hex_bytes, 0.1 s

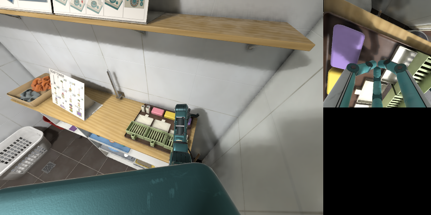R 139 717 449, -2 100 -8, -49 -8 -87, 5, tips 0 -11 152, 10 6 152, -10 6 152. Base. Head 83 49. Camera 1557, 0 75 66, 100 0 0

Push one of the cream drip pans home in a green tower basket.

8017E7824807803757F5E800800800800800800800800800800800800800800
